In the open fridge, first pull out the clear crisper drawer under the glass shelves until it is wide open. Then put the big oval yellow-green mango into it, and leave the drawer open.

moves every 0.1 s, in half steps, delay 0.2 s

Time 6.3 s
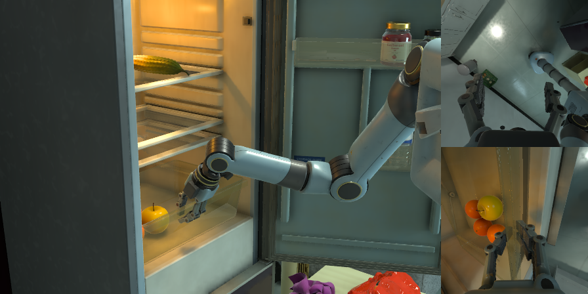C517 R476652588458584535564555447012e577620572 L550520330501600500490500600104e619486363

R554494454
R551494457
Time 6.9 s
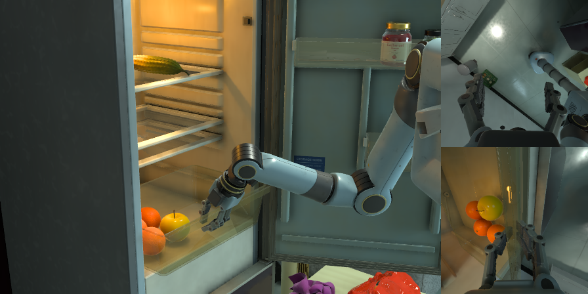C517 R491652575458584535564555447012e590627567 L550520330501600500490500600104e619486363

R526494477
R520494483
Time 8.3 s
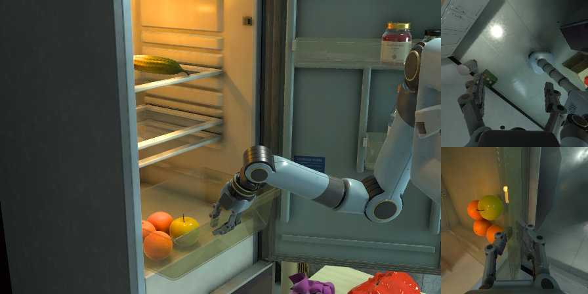C517 R497652571458584535565554447012e595629563 L550520330501600500490500600104e619486363

hold
R505498497
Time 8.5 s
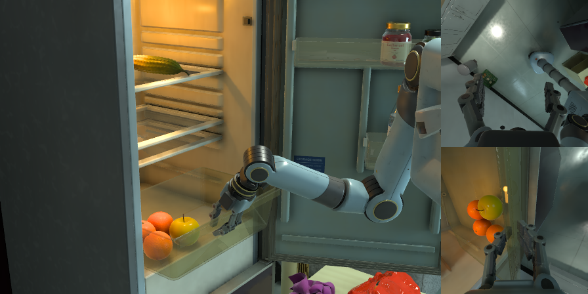C517 R498651570458584535565554447021e595629563 L550520330501600500490500600104e619486363

hold
L499498504
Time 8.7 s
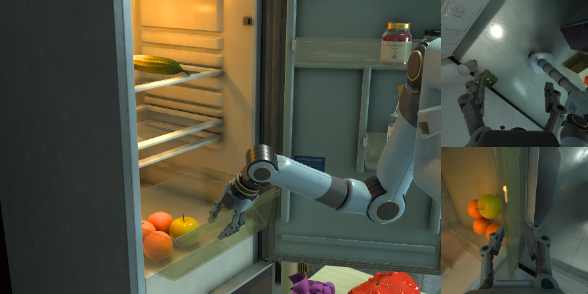C517 R499650569458584535565555447053e596630562 L551520329500600500490500600104e619486363

R499498502
R503482497
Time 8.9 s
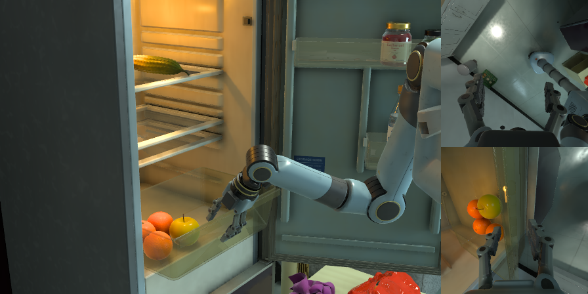C517 R498651569458584535565554447053e596630562 L551520329500600500490500600104e619486363

R506462495498502499500 L503500499
R505432497500500500503
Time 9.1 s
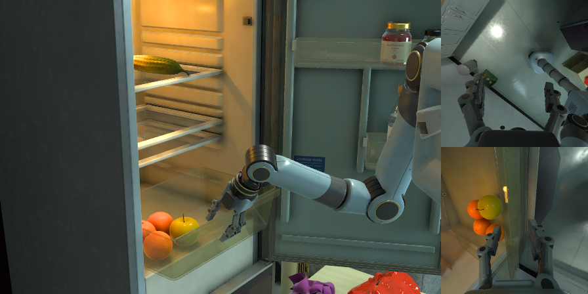C517 R498650570458584535565554446053e596629562 L551520329500600500490500600104e619486363

R500406500502498501507
R486392506510490501500
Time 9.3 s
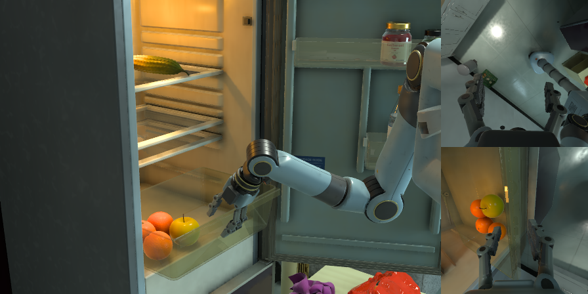C517 R499646569459584535564554446054e595629562 L551520329500600500490500600104e619486363

R471390514521482500504
R460400521527476500500
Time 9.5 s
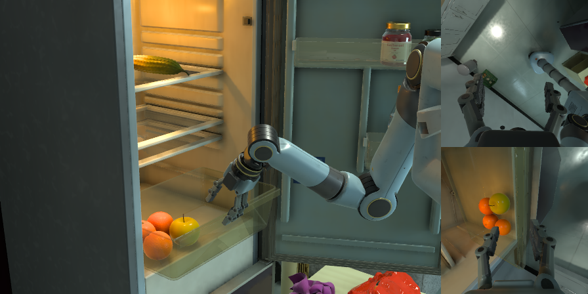C517 R498633569457583536565556449060e589627564 L551520329500600500490500600104e619486363

R455412524530474499503
R452420527530472497500
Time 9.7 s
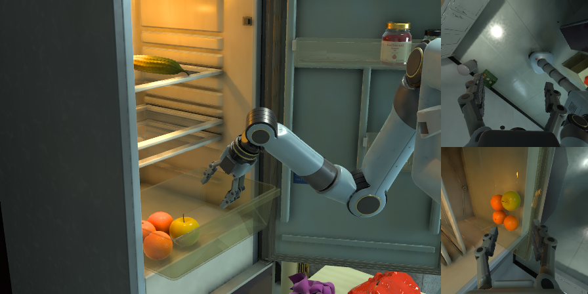C517 R495625571455580539568559457064e585626563 L551520329500600500490500600104e619486363

R454422526531472495504
R457422524531474493500
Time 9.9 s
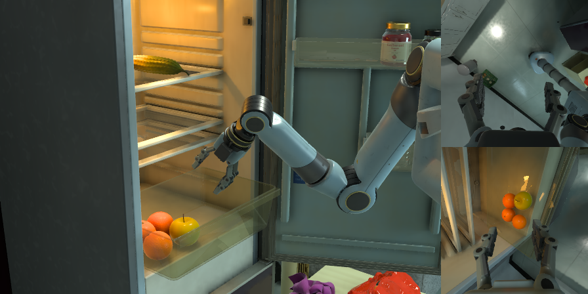C517 R491616573451577542572562470068e579624563 L551520329500600500490500600104e619486363

R457422522531474493504
R457422522531474493500
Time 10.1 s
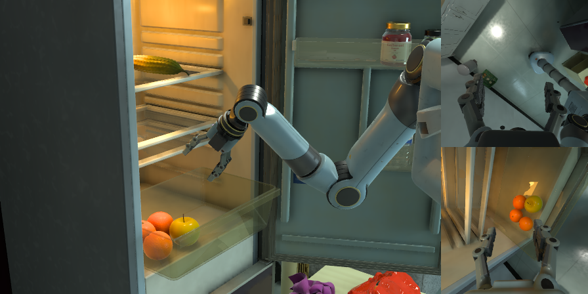C517 R486609576449573545576563484072e574621564 L551520329500600500490500600104e619486363

R457424522531474493503
R459422523531474493500
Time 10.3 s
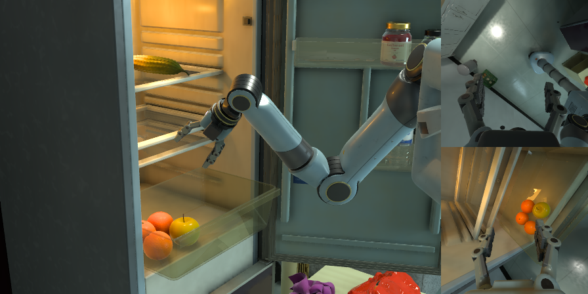C517 R481601578447569548579562498076e568618563 L551520329500600500490500600104e619486363

R459422523532474491504
R460420521532476491500
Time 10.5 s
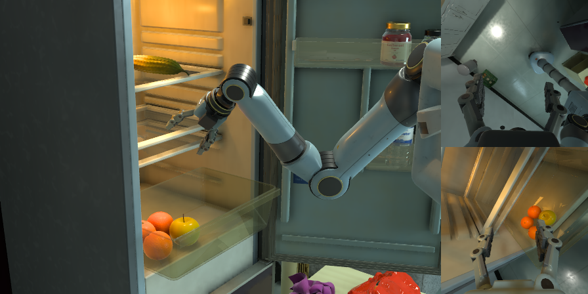C517 R477593580444566551580559512079e563614563 L551520329500600500490500600104e619486363

R458422520532476491503
R459422518532474491500
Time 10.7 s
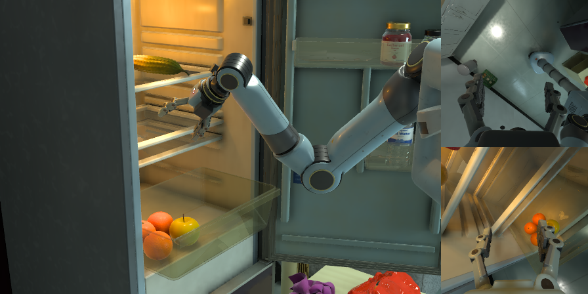C517 R473585582442562553580554525083e559611563 L551520329500600500490500600104e619486363

R461424519532474491504
R461424519531474493500
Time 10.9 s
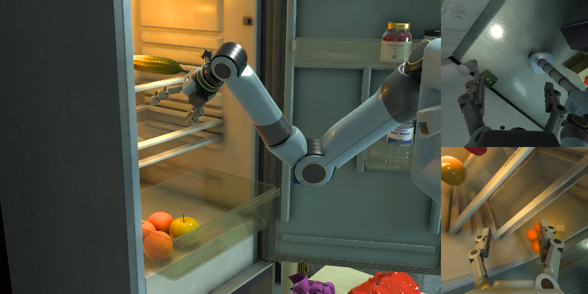C517 R468578584439558554579548538087e554606563 L551520329500600500490500600104e619486363

R458426520531476493503
R456428520532476491500
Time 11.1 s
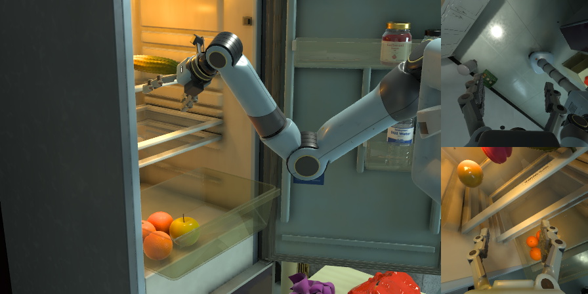C517 R463568587435553555576539553091e549600564 L551520329500600500490500600104e619486363

R454434521532476491500
R449442524532474491500
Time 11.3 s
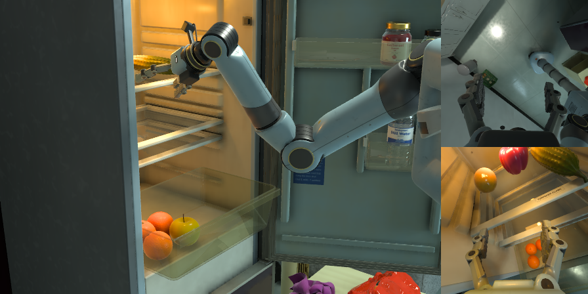C517 R460562588433550555573532560094e547598564 L551520329500600500490500600104e619486363

R443454528531474493500
R435474532530474492500
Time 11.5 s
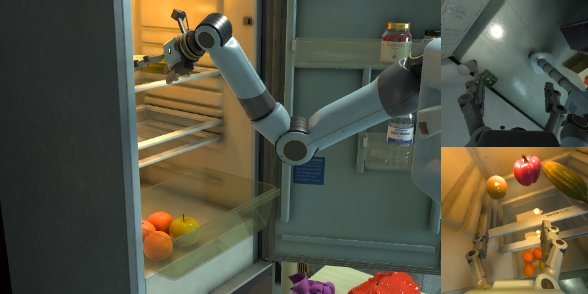C517 R455556590430546554569522569094e544593564 L551520329500600500490500600104e619486363

R430492535527476494500
R433502534520482496500
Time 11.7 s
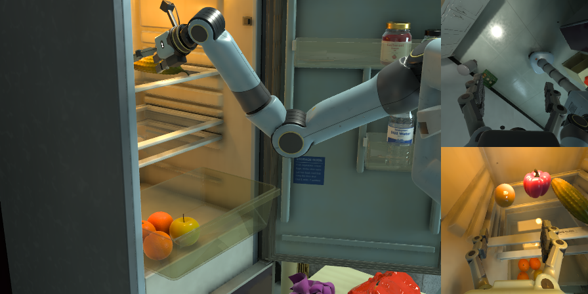C517 R449552593426542553562512577094e542589566 L551520329500600500490500600104e619486363

R443504528513488498500
R460502521
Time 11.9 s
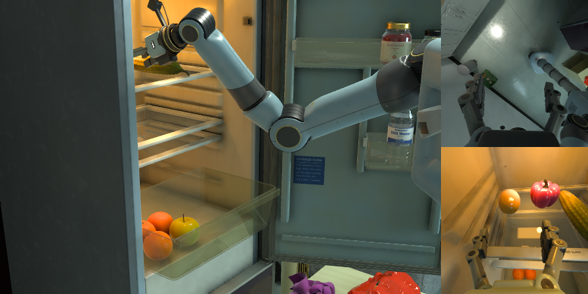C517 R441551597423540551556503583094e540586567 L551520329500600500490500600104e619486363

R476500516
R491500508
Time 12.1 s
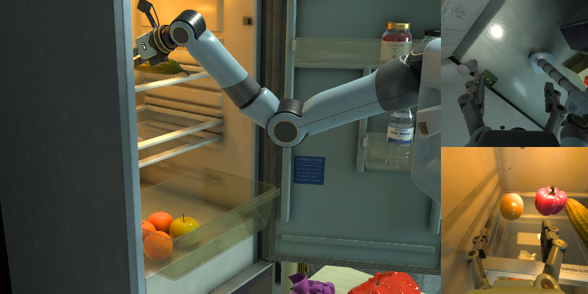C517 R436552599422539550554499584094e539583568 L551520329500600500490500600104e619486363

hold
R500500500
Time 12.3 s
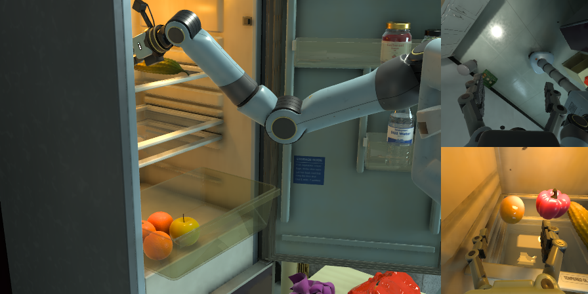C517 R434552601422538550553499585094e538581568 L551520329500600500490500600104e619486363

R500500500
hold
R494502505
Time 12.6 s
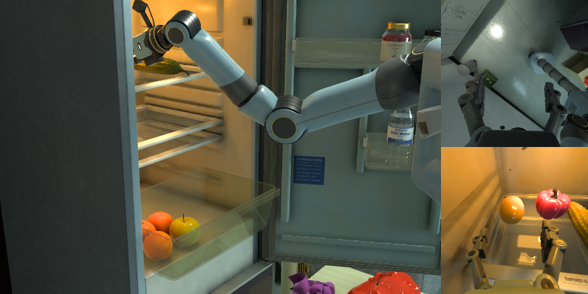C517 R434552601422538549553499585094e538581568 L551520329500600500490500600104e619486363

R480504510
R460506521
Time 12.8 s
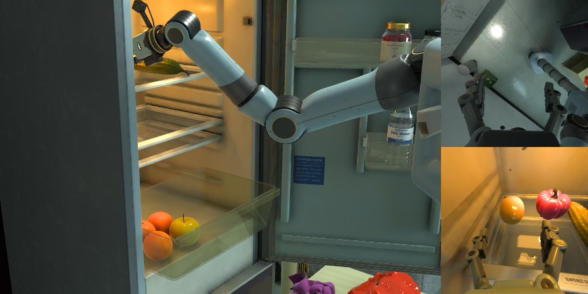C517 R433552601422538549553500585094e538581568 L551520329500600500490500600104e619486363

R437512533499498502500
R429514539501498503500
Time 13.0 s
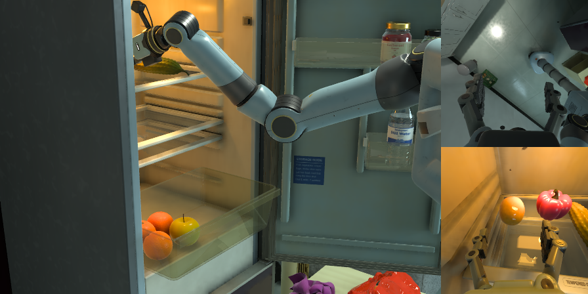C517 R432552602422538549553500585094e538580568 L551520329500600500490500600104e619486363

R436516537
R446514531
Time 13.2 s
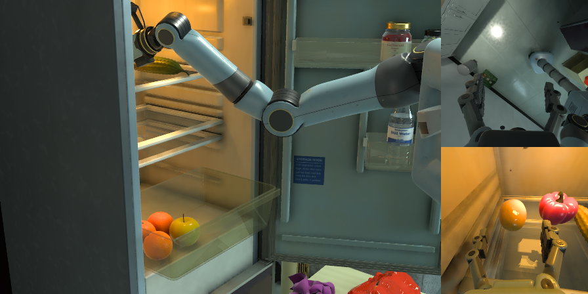C517 R426553605422538549553500585094e536576568 L551520329500600500490500600104e619486363

R451514529
R459512525
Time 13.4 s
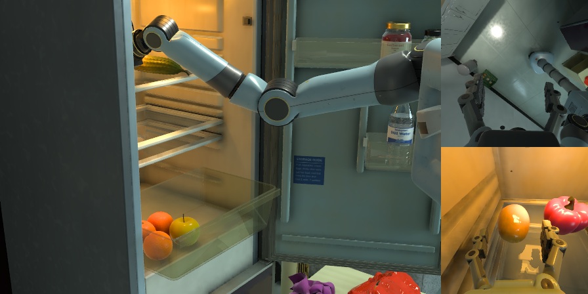C517 R419555609421538549553500585094e534569567 L551520329500600500490500600104e619486363

R472510516
R485504508
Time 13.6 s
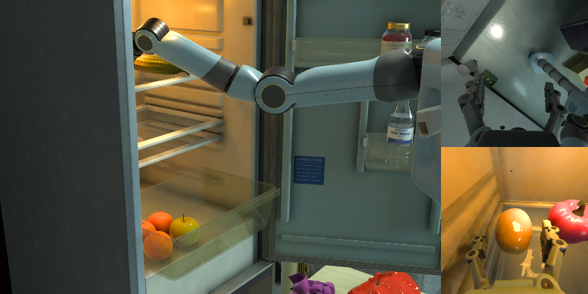C517 R413557612421537549553500585094e532561567 L551520329500600500490500600104e619486363

R495502503
hold
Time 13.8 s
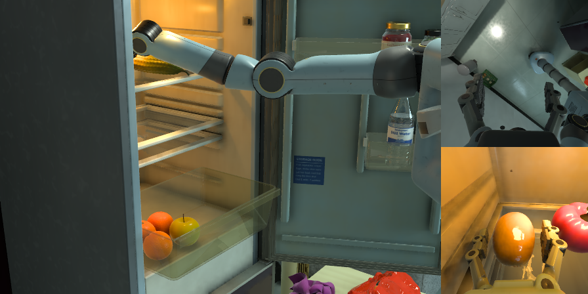C517 R410558614421537549553500585094e531553566 L551520329500600500490500600104e619486363

hold
R500498500500500500474
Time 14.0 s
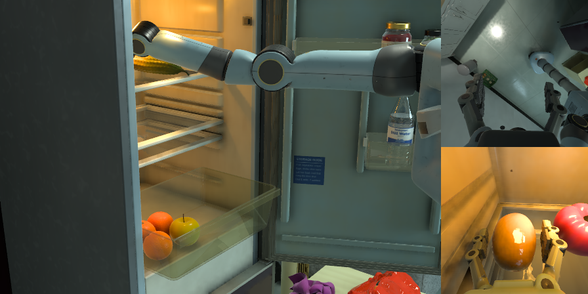C517 R409558614421537549553500585094e530550566 L551520329500600500490500600104e619486363

hold
hold
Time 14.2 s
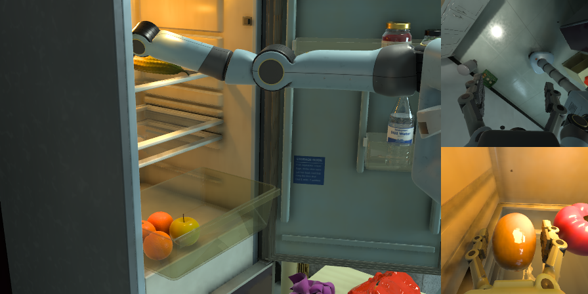C517 R409558614421537549553500585094e530551566 L551520329500600500490500600104e619486363

hold
R502500501
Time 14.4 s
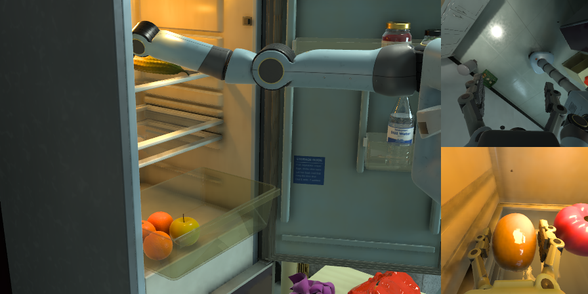C517 R409558614421537549552500585080e530550566 L551520329500600500490500600104e619486363

hold
R505496497
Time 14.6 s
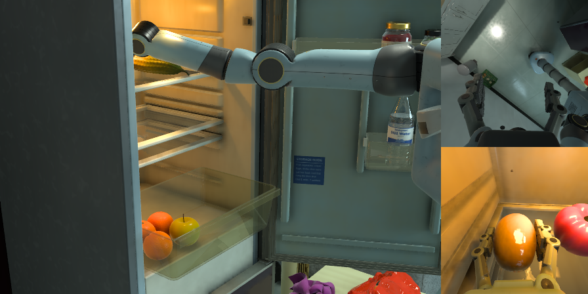C517 R409558614421537549553500585072e530550566 L551520329500600500490500600104e619486363

R513486493
R523474486
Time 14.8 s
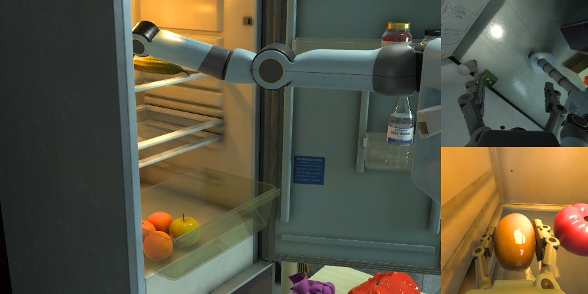C517 R409558614421537549553500585070e530550566 L551520329500600500490500600104e619486363

R533464481
R538464478
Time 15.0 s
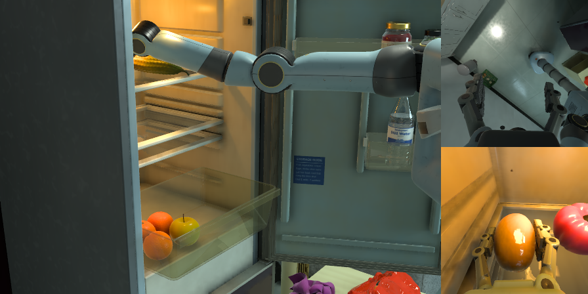C517 R410558613421538549553499585070e531553566 L551520329501600500490500600104e619486363

R534468479
R523478486
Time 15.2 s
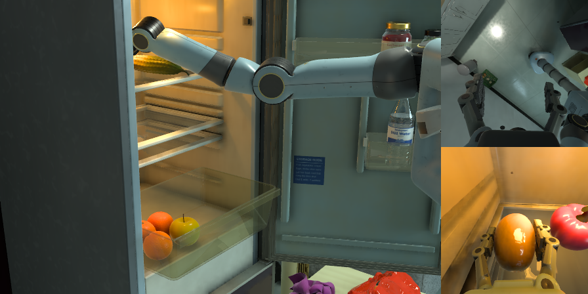C517 R414554611421538549553500585070e532562566 L551520329501600500490500600104e619486363

R511488493
hold
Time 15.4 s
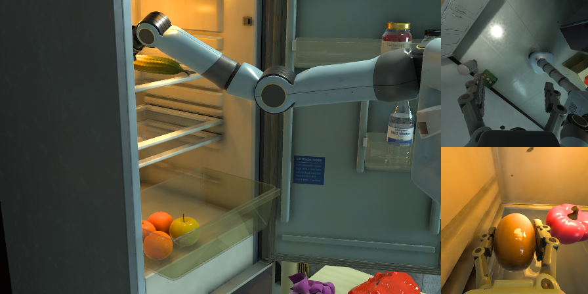C517 R417552609421538549553499585070e532564567 L551520329501600500490500600104e619486363

hold
hold
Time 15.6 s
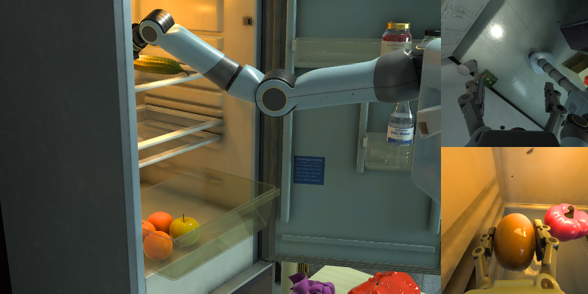C517 R418551609421537549553499585070e533565567 L551520329501600500490500600104e619486363

hold
hold
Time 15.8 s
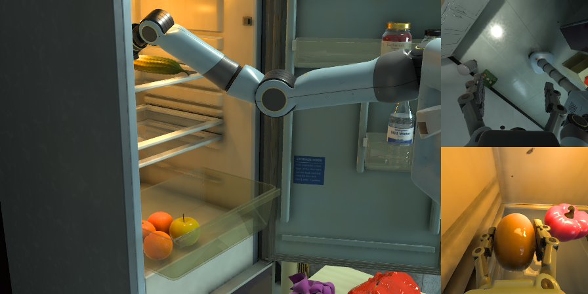C517 R418551609421537549553500585070e532565567 L551520329501600500490500600104e619486363

R503494499
R504494499
hold
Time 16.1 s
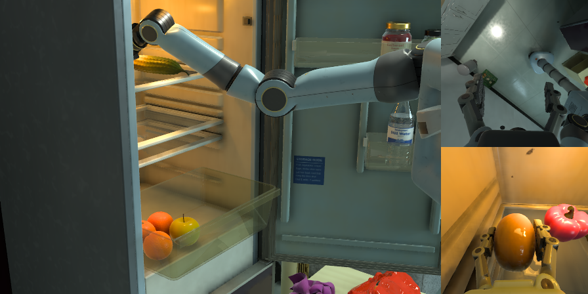C517 R418551609421537549553500585070e532565567 L551520329500600500490500600104e619486363

hold
hold
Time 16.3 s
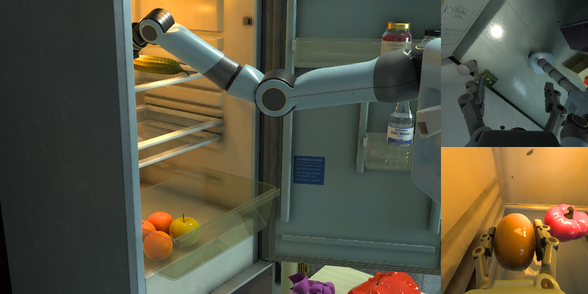C517 R418551609421537549553500585070e532565567 L551520329500600500490500600104e619486363

R516492495500502500504
R535490488499506502500
R565490479497512501500
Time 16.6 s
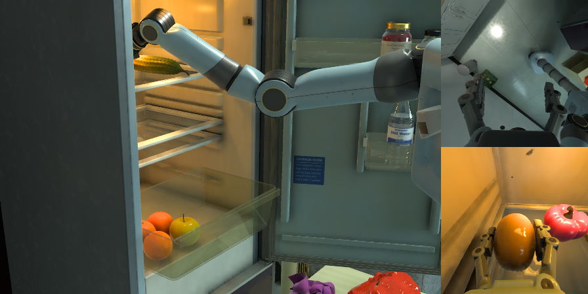C517 R418551609421537549553500585070e533565567 L551520329500600500490500600104e619486363

R591492472497516501500
R607494466497518501500
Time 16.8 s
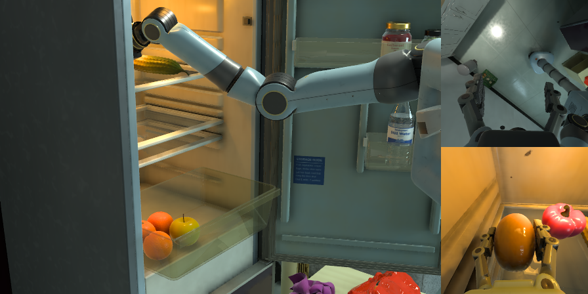C517 R421550608422537550554500584070e533569567 L551520329501600500490500600104e619486363

R611498466496518501500
R613504466494518498500
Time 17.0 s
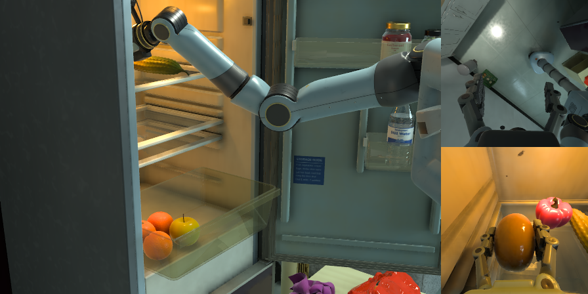C517 R429549605424537554558501581069e536576567 L551520329501600500490500600104e619486363

R613506468492518498500
R612514470490518497500
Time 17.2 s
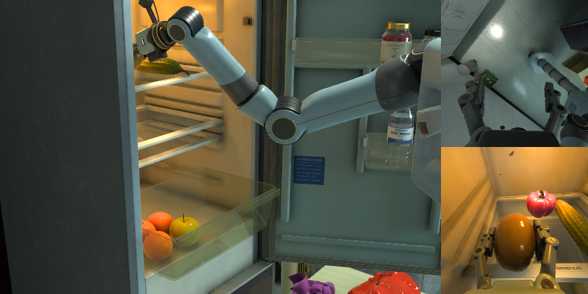C517 R441549601427537558563503578069e539583567 L551520329501600500490500600104e619486363

R611524474491520495500
R604548482492520493500
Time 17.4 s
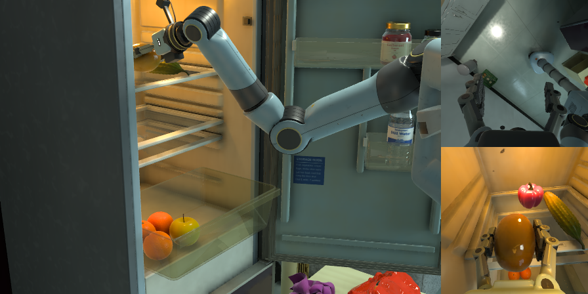C517 R455550597432539562568505573069e543591567 L551520329501600500490500600104e619486363

R593568489490520493500
R572590504488520490500
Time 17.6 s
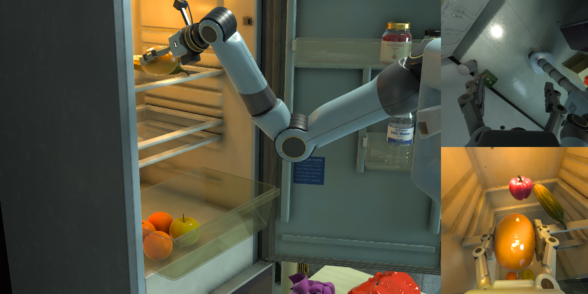C517 R463552595435541564572506569069e544593566 L551520329501600500490500600104e619486363

R556602515488520490500
R543610522491518489500
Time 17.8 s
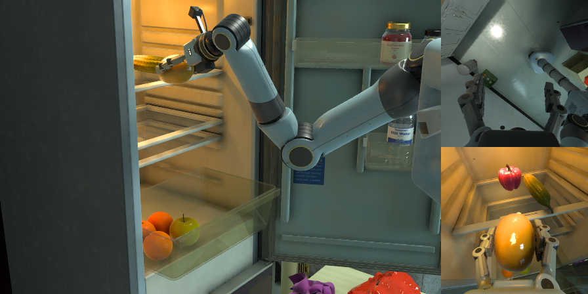C517 R472558594440545567576506564069e549599567 L551520329501600500490500600104e619486363

R537610524493518489500
R530610526492516491500
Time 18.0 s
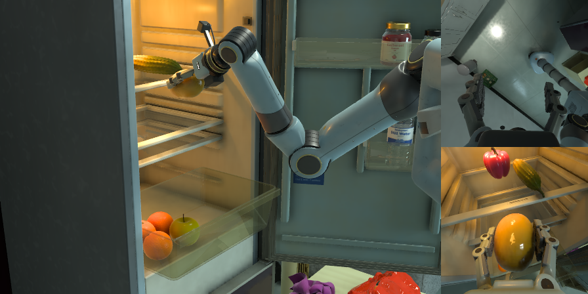C517 R478568595446549569581506559069e554604569 L551520329500600500490500600104e619486363

R527610527492516491500
R525610529492514491500
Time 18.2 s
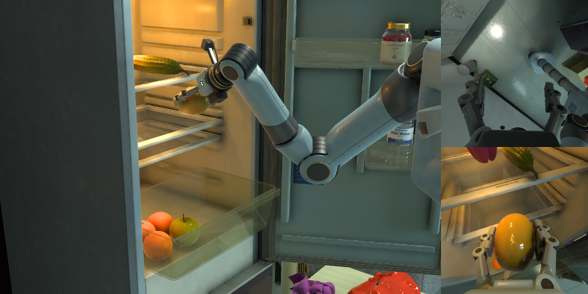C517 R482582599454553571585504552069e563610573 L551520329500600500490500600104e619486363

R522608530494514492500
R520608531494514494500
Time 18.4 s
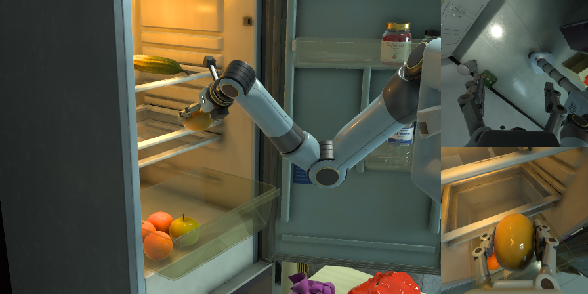C517 R484591601457556571587504549069e566612574 L551520329500600500490500600104e619486363

R518608531494512494500
R515608532495510494500
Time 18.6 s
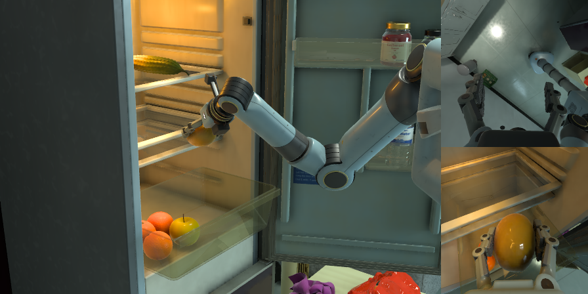C517 R487605605464559572590502544069e573615577 L551520329500600500490500600104e619486363

R510608535495508494500
R506606535497506497500
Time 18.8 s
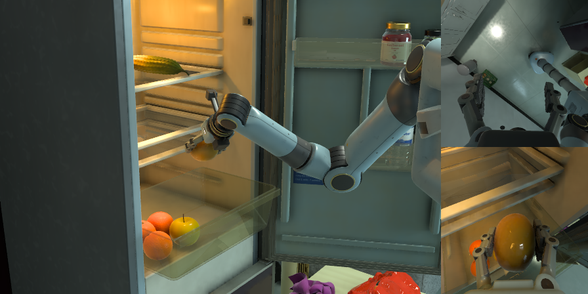C517 R488613607467561572591501540069e575616578 L551520329500600500490500600104e619486363

R501604536496504499500
R496602534
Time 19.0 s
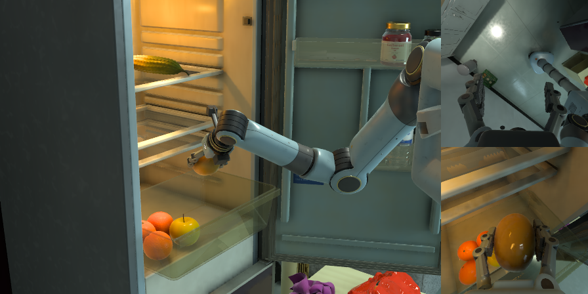C517 R489625611471562573593500538069e579618579 L551520329500600500490500600104e619486363

R491598535
R489592530
